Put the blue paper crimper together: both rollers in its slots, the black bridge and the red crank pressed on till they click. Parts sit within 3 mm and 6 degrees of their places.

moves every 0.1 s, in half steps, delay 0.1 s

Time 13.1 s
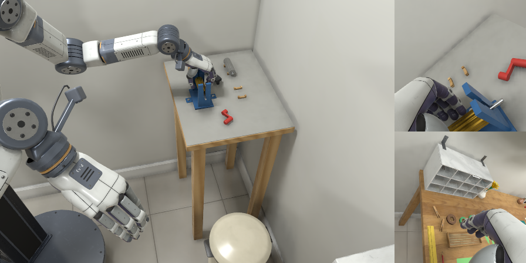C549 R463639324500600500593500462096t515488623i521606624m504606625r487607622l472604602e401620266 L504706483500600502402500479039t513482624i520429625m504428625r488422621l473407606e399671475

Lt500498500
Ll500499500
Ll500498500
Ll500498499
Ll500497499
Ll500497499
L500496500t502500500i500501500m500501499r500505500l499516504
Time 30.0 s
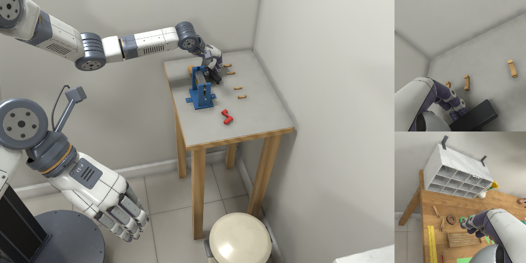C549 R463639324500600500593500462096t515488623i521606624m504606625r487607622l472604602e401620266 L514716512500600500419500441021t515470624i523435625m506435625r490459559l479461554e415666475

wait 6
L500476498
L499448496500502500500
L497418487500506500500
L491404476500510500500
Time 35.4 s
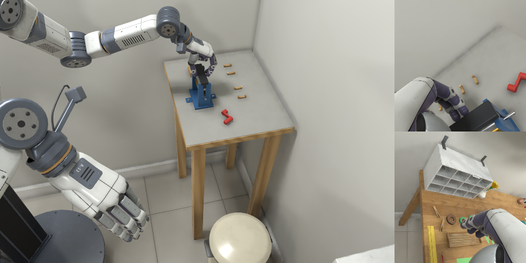C549 R463639324500600500593500462096t515488623i521606624m504606625r487607622l472604602e401620266 L504692483498600499403498478029t515475624i523431625m506431625r490459559l479461554e402667479

Lr500501504l500499504
L500498500r500500504
L500482500r500499503l500500503
L500466500r500500502
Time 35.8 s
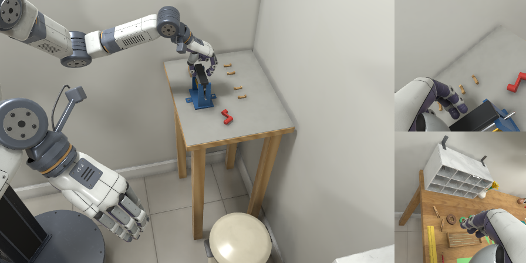C549 R463639324500600500593500462096t515488623i521606624m504606625r487607622l472604602e401620266 L504691483498600499403498478036t515479624i523428625m506428625r490460564l478461558e403667480

L500460500t500499500r500500502
L500468500
L500482500
hold
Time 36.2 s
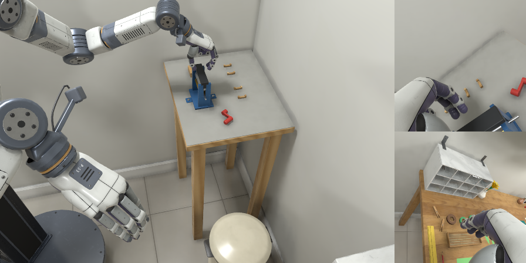C549 R463639324500600500593500462096t515488623i521606624m504606625r487607622l472604602e401620266 L504685483498600500403498478036t515478624i523428625m506428625r490460566l478461559e404665481

hold
L500500500
hold
Lt500501500i500498500
Lt500508501i499490502m499508496
Lt500520502i496478502m499524477
Lt500527500i494475500m499526462
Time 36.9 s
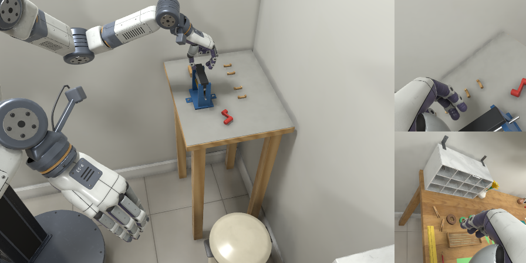C549 R463639324500600500593500462096t515488623i521606624m504606625r487607622l472604602e401620266 L504684483498600499403498478040t515482625i523421627m506433623r490460566l478461559e404665481

Lt500526497i496479497m499516461
Li497487497m500506476
Li498493498
Li497497499m501501494
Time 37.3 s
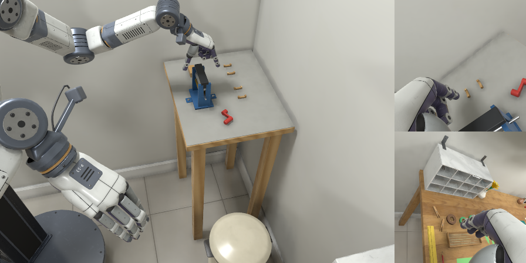C549 R463639324500600500593500462096t515488623i521606624m504606625r487607622l472604602e401620266 L504684483498600499403498478070t515511623i518397625m505456580r490460566l478461559e404665481

Lm501500495
hold
L508502491500496500500t500483501i499511501
L520506474500490498500i500512501
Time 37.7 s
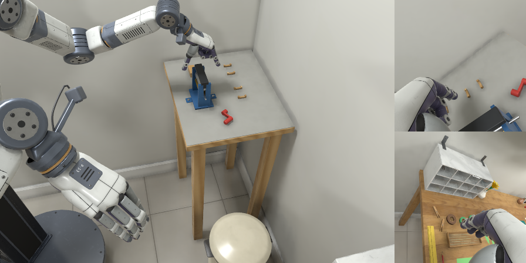C549 R463639324500600500593500462096t515488623i521606624m504606625r487607622l472604602e401620266 L504684483498600499403498477071t515512623i515396624m506456575r490460566l478461559e404665481

L537510453500482498500t500485501i500513501
L551512435501474496500t500487500i500512500
L559518427503468497500t500492500i500512500
L561528423503466497500t500494500i500511500
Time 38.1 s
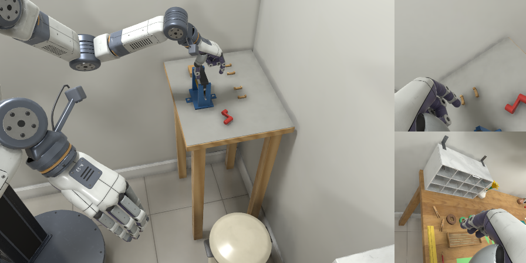C549 R463639324500600500593500462096t515488623i521606624m504606625r487607622l472604602e401620266 L512686473500600500407500464041t515491624i515414626m506456575r490460566l478461559e411667475

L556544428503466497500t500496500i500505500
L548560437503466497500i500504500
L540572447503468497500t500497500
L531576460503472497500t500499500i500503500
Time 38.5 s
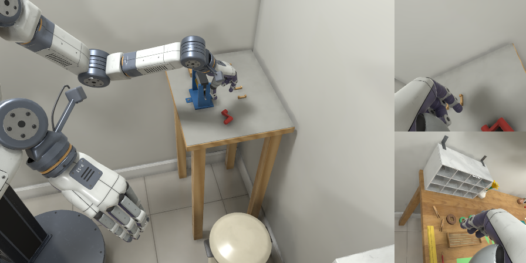C549 R463639324500600500593500462096t515488623i521606624m504606625r487607622l472604602e401620266 L523696459502600502418502443032t515486624i515422626m506456574r490460566l478461559e422670460

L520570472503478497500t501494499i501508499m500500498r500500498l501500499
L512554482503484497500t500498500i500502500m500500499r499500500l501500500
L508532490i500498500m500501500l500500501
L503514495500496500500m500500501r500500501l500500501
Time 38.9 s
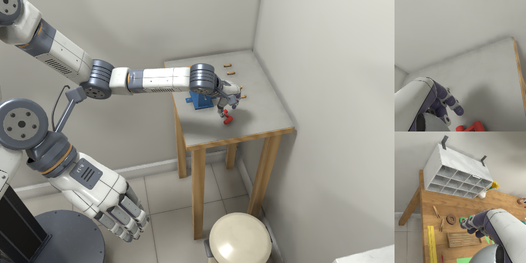C549 R463639324500600500593500462096t515488623i521606624m504606625r487607622l472604602e401620266 L527709454503600504427505432026t515482624i516427625m506456573r490460566l479461559e425672450

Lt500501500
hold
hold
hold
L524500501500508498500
